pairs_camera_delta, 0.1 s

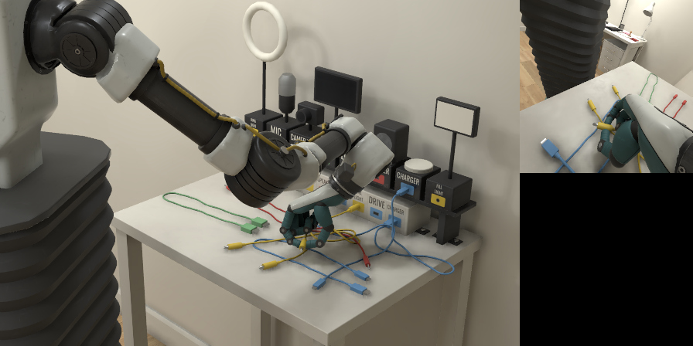R 82 148 1594, -12 99 10, -93 -15 33, 0, tips 18 34 106, 19 54 108, 7 44 63, -10 41 57, -21 40 51. Base. Camera 809, 1 -91 -41

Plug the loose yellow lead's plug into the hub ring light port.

position x=-1 y=-4 z=+6 rotation rx=-0.1 ry=+6.4 rz=+2.9 grip=-1 thumb thumb_x=+1 thumb_y=+12 thumb_z=-7 index index_x=+3 index_y=-15 index_z=-10 middle middle_x=+0 middle_y=+1 middle_z=+0 ring ring_x=+0 ring_y=+0 ring_z=+0 little little_x=+0 little_y=+1 little_z=-1
